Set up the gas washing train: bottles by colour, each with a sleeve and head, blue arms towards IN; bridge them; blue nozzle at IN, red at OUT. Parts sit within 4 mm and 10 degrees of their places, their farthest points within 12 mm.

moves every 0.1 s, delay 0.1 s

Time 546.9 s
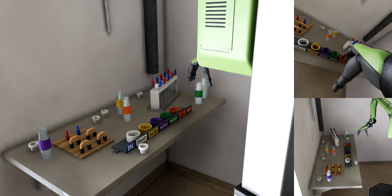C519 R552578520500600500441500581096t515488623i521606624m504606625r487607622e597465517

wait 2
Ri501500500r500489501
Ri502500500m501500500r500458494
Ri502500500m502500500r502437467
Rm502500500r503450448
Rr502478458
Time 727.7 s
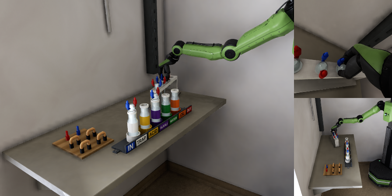C519 R522606637500600500436500577017t515530624i523560626m507564625r490541561e606558588

hold
R500498500t502520493i499490496r500501497
R500489500500501499500t502519494i499491497m499490496r500501497
R500476500
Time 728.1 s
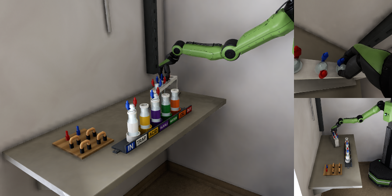C519 R522606637500600500437500577017t515530624i524560625m507564625r490541558e606558588

R500462500500502500500r500501498
R500452500500502500500
R500448500500502500500
R501451499
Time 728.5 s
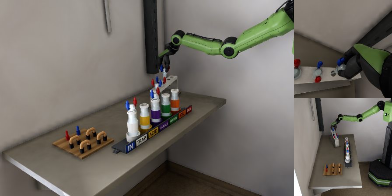C519 R522589637500600500439500579018t515530624i524560625m506564625r490543556e605555589

R502460496
R504471493
R509487484500501500500r500501500
R514500475
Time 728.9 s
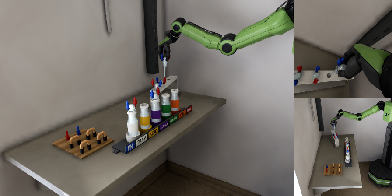C519 R524574635500600500439500579018t515530624i524560625m506564625r490543556e603551591

R517511468
R519514465
R517514460499497499500
R513512455499493499500
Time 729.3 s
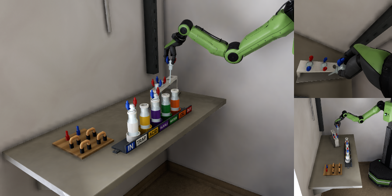C519 R532578622500600501440499580018t515530624i524560625m506564625r490543556e610562589

R510510451500489500500
R509508449500487500500
R508507451500486499500
R507506455499487499500
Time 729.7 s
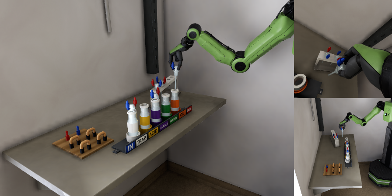C519 R537582602500600501428500569018t515530624i524560625m506564625r490543556e616572582

R504505465499489500500
R503503475500492500500
R501502487500495500500
R500500495
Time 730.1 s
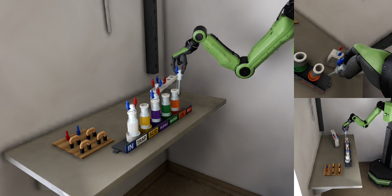C519 R540584589500600500418500557018t515530624i524560625m506564625r490543556e619579574

hold
hold
R505500507499505500500
R510500514499509500500
R512500517500509500500
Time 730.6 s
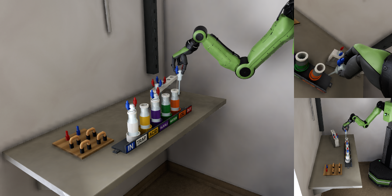C519 R540584589500600500419500559018t515530624i524560625m506564625r490543556e620579574

R511500514500508500500
R507500508
hold
hold
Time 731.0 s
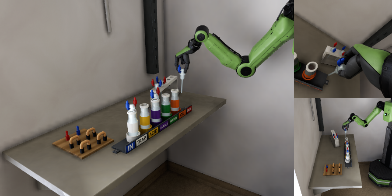C519 R544584595500600500426500568018t515530624i524560625m506564625r490543556e622578579

hold
R500499501
R500494501e500494501
R500486500e500486500
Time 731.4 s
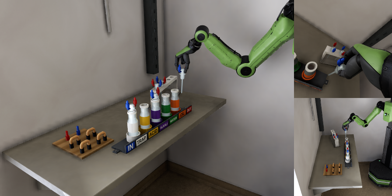C519 R544584595500600500426500568018t515530624i524560625m506564625r490543556e622578579

R500478500e499479500
R501475499e498477500
R501475500e498477500
R500479500e500479500
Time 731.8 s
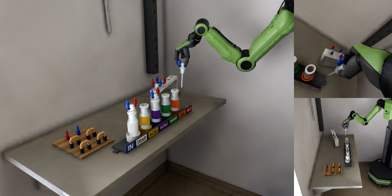C519 R544575595500600500426500568018t515530624i524560625m506564625r490543556e622571579

R500487500e502484500
hold
hold
hold
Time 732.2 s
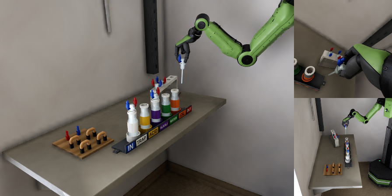C519 R544571595500600500426500568018t515530624i524560625m506564625r490543556e623564579

hold
hold
B500500504
R500499500 B500500518
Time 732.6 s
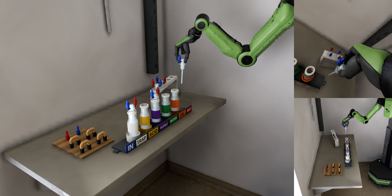C519 R544571595500600500426500568018t515530624i524560625m506564625r490543556e622564579

B500500536
R498499499 B500500548
Rt502516495m500491496 B500500547
Rt502513497i498493498m500492497 B500500533
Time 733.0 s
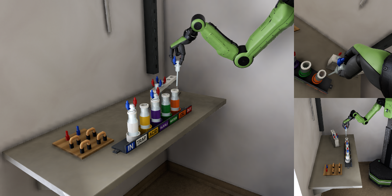C519 R533570579500600500419500558018t515530624i524560625m506564625r490543556e613564572

hold
R503500502t502514496
Rt502517495i499492497m500492496
Rt502518494i499491497m500491496
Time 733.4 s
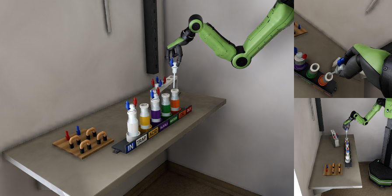C519 R532570576500600500417500556018t516529625i523560626m506564625r490543556e612564570

Rt502519494
R499499499i498491497
hold
hold
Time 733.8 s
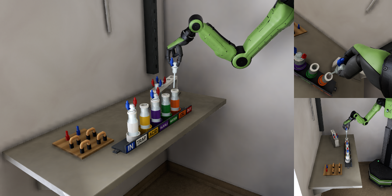C519 R532570576500600500418500557018t516529624i523560625m507564625r490543556e612564570

Rt502520494
hold
hold
R499508499502496498500
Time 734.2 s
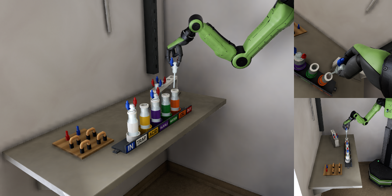C519 R532570576500600500418500557018t516529625i523560625m507564625r490543556e612564570

R498519498504491496500
R498528497504489496500
R498531497503491497500
R499532498502494498500
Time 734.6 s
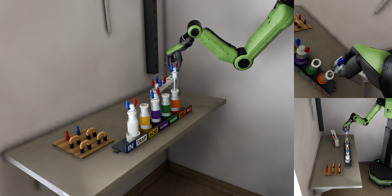C519 R531581575505600505411502545018t516529625i523560625m507564625r490543556e615567568

R500532499501496499500
R500527500
R501522500500499501500
R500516499500499501500
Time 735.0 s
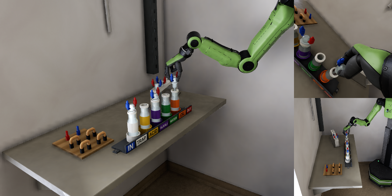C519 R531592575505600506409502542018t516529625i523560625m507564625r490543556e619570568

R500512499500499500500
R500510500500499500500
R501512500t501519494
R500514500500499499500
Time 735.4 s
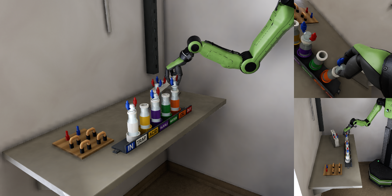C519 R531596575504600506408501540018t516529624i523560625m507564625r490543556e621571567

R500515501500499499500
R500515501
R501515500500499500500
R501512500
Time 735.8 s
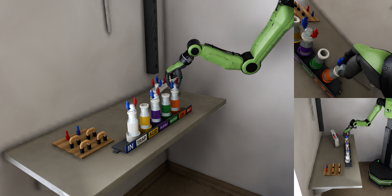C519 R531600575504600506408501539018t515529624i523560625m507564625r490543556e622572567

R501509500t502520493m499490496
hold
Rt503522493i499491497
Rt502521493
R501505500t501510498i499496499m500496499
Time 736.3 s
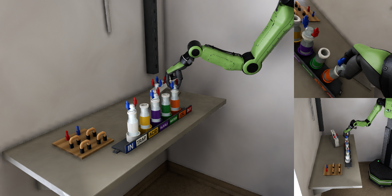C519 R531600575504600507408501538017t515529624i523559625m507564624r490543556e622572567

R501501500500501498500t500499500i500501500m500501500
R500500500t500498500i500502500m500501500
Rt500497500i500503500m500502500
Rt500497500i500504500m500503500
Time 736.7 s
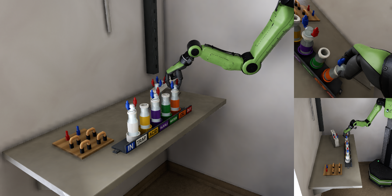C519 R531600575505600506408502539021t515527624i523561625m507565625r490543556e622572567

Rt500495500i500508500m500506500r500498503
Rt500497500m500504500r500499505
R500499500r500499505
R500492500499502501500i500502500r500499506
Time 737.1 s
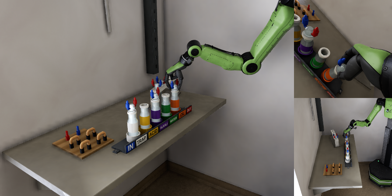C519 R531600575505600506408503539032t515523624i523569625m507571625r490542559e622572567

R500481500498505502500
R501470501497509503500r500499504
R501464502496512505500t500498500i500503500m500502501
R501468507496512504500t500491500i500510500m500510501
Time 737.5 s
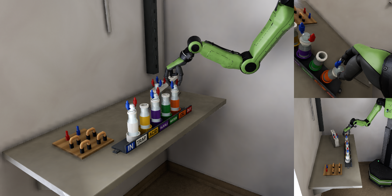C519 R531591575502600502412501547033t515523624i523570625m507571625r490541565e620570569

R501476513498510502500
R502488525500512500500
R502498537500515500500
R502504544500518500500
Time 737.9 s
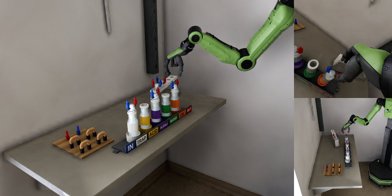C519 R531583582499600500422500562051t514514624i523580625m507580626r490541566e618566575

R502507547500518500500
R503508549500518500500
R503508550500518500500
R504507551500518500500
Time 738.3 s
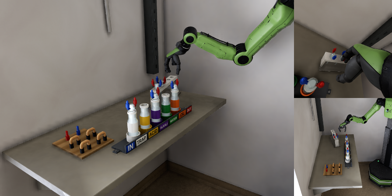C519 R531586602500600500441500581051t514514624i523580625m507581626r490541566e617561583

R504507553500517500500
R504507553501515500500
R504508553501514500500
R504507550500511500500
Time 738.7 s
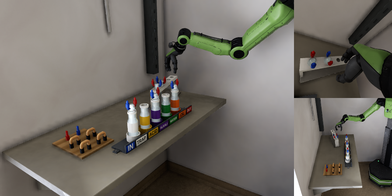C519 R532589624500600500461500592051t514514624i523580625m507581626r490541566e613554589

R504506547500509500500
R503505538501505500500
R503504528501503501500
R502502515
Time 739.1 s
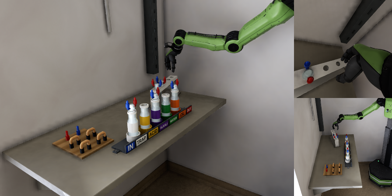C519 R532592641500600500472500596051t514514624i523580625m507581626r490541566e610548592

hold
hold
hold
R501500500
